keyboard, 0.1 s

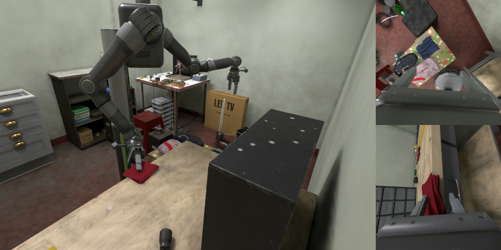R -202 548 660, 28 37 -89, -38 89 25, 54. L 336 389 1405, 0 100 0, 13 0 -99, 110. Camera 534, 1 44 90, 100 -3 0

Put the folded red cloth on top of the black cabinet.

R> r3 s1 x1
